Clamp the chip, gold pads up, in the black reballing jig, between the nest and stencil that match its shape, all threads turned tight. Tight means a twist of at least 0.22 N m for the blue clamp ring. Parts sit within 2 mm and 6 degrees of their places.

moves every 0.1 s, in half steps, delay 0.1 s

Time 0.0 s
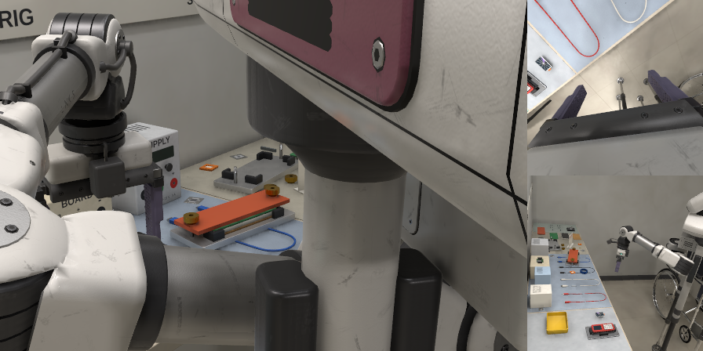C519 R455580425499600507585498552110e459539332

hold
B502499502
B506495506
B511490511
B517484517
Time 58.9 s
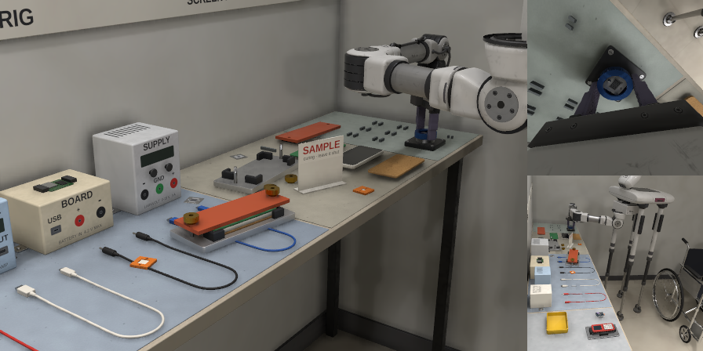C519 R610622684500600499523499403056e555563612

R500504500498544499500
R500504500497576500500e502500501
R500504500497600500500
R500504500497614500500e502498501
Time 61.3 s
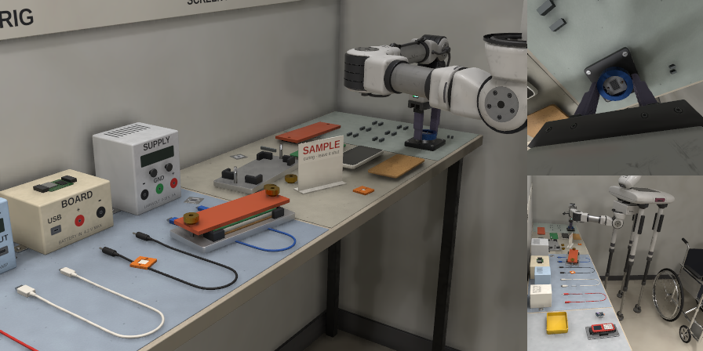C519 R610622684500600499588500547056e555563612

R499502502499612502510e502498501
R499500502499590502500
R499500502499564502500
R499500502500536500500
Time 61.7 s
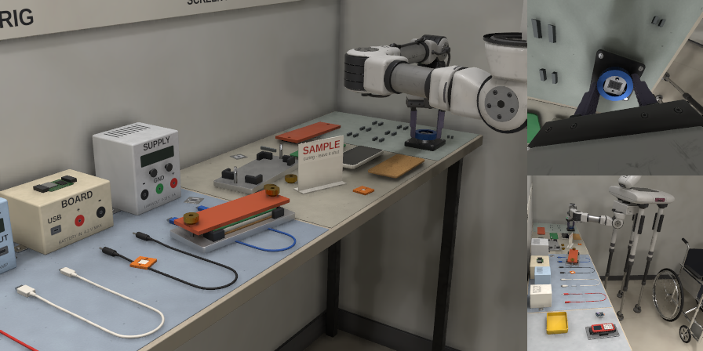C519 R610622684500600499598500478056e555563612

hold
hold
hold
hold
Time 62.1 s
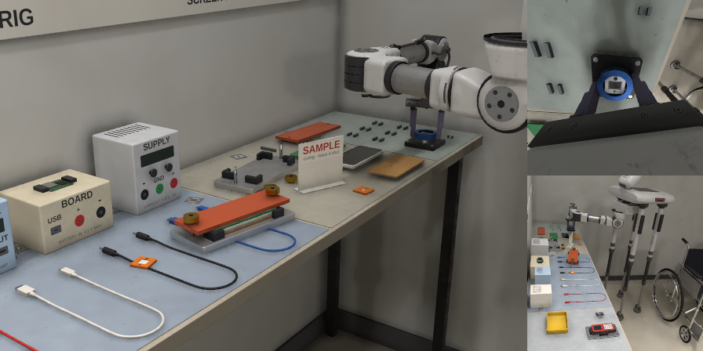C519 R610622684500600499595500468057e555563612

hold
hold
R500500500500478500500e499494502
R500500500500454500500
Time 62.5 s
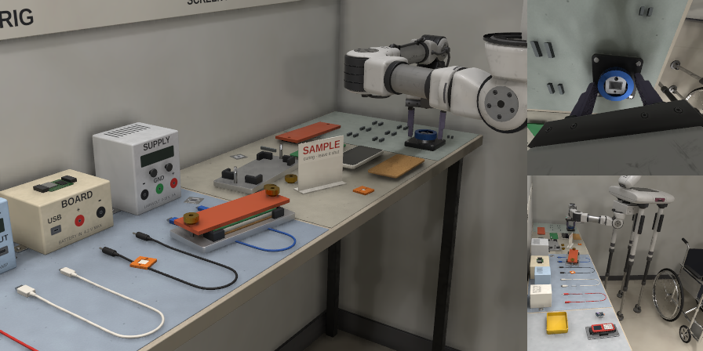C519 R610622684500600499595500469066e555563612

R500500500500424500500
R500500500500404500500e500500500
R500500500502394501500
R500500500502392501500e499496502
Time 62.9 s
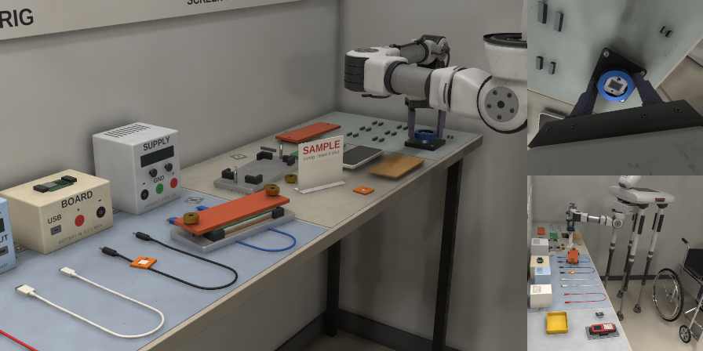C519 R609622684500600499597500525066e555563612

R501502498500390500500
R500500500500390500500e500498500
R500500500502390501500
R500500500502392501500e498498499
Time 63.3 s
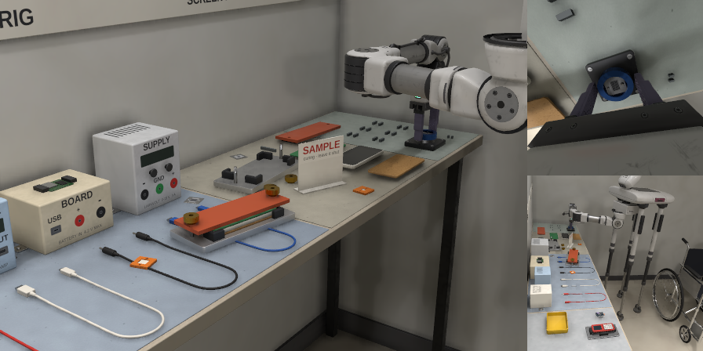C519 R610622684500600499551501586066e555563612

R500500500502392501500
R500500500500390500500e500498503
R500500500500390500500
R500500500502390501500e500498500
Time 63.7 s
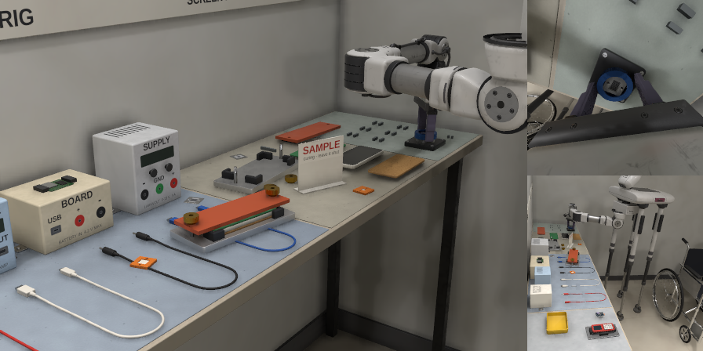C519 R610622684500600498475501597066e555563612

R500500500502392501500
R500500500502392501500e500500500
R500500500500390500500
R500500500500390500500e500496500
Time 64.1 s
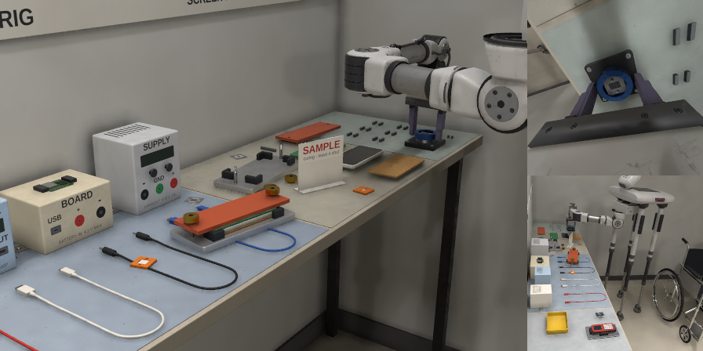C519 R609622684499600499415500552066e555563612

R500500500503390500500
R500500500502392501500e498496499
R500500500500392500500
R500500500500390500500e500500500
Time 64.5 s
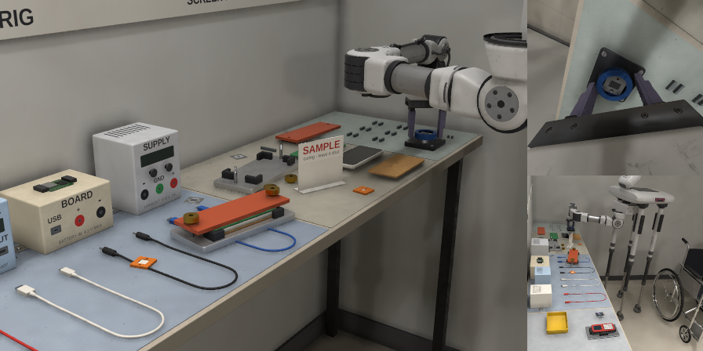C519 R610622684500600499403499477066e555563612

R500500500502390501500
R500500500502390501500e498498499
R500500500502392501500
R500500500502392501500e498498499
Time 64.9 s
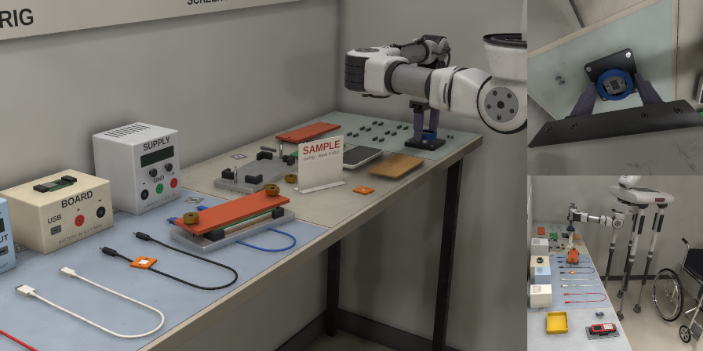C519 R610622684500600499447499415066e555563612

R500500500503390500500
R500500500503394500500e497500498
R500500500500412500500
R500500500500440500486
